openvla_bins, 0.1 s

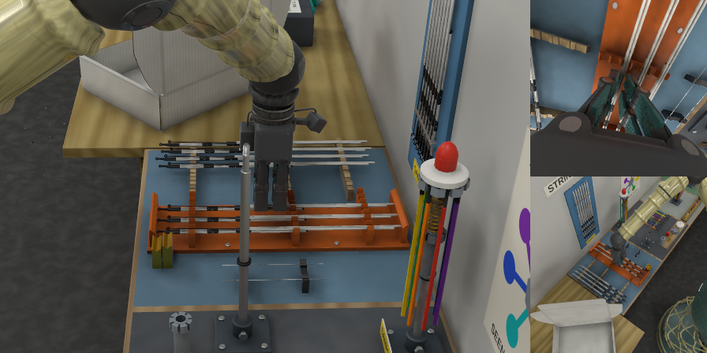R 8 32 1364, -3 84 55, 6 55 -84, 12. Camera 820, 3 -84 -54

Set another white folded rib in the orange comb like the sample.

127 120 134 128 129 128 28
